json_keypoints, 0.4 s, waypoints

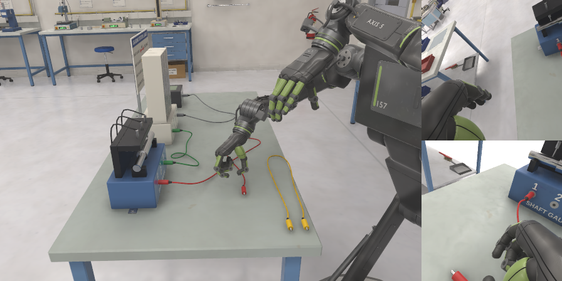R 479 -210 917, 4 44 -90, 100 -8 1, 14, tips 17 27 107, 17 67 108, 6 43 74, -10 40 66, -21 39 60. L 426 -11 1188, 0 0 -100, -100 0 0, 96, tips 15 12 123, 21 -106 124, 4 -106 125, -13 -107 122, -28 -104 102. Base. Camera 885 579 1446, -36 -84 -41, -91 40 -3
{"right": {"points": [473.9, -262.8, 1024.4, 462.2, -208.8, 916.5, 495.8, -211.4, 916.8], "thumb": [16.7, 26.7, 106.7], "index": [17.4, 67.5, 107.8], "middle": [6.0, 43.4, 73.9], "ring": [-10.1, 40.1, 65.8], "little": [-21.1, 39.3, 59.5]}, "left": {"points": [426.8, -11.5, 1307.7, 368.5, -11.4, 1187.9, 484.5, -11.3, 1187.6], "thumb": [15.0, 12.0, 123.1], "index": [21.1, -105.6, 124.2], "middle": [4.0, -106.2, 125.3], "ring": [-12.6, -106.9, 121.5], "little": [-28.1, -104.4, 102.2]}, "base": [0.0, 0.0, 0.000]}

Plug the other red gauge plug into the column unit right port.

{"right": {"points": [463.9, -259.8, 1022.1, 448.5, -205.9, 914.6, 482.2, -206.7, 914.7], "thumb": [16.6, 26.8, 106.7], "index": [17.4, 67.5, 107.7], "middle": [5.8, 43.6, 73.7], "ring": [-10.2, 40.0, 65.8], "little": [-21.3, 39.3, 58.9]}, "left": {"points": [427.0, -10.8, 1308.1, 368.8, -10.8, 1188.2, 484.8, -10.7, 1188.0]}, "base": [0.1, -0.1, 0.000]}
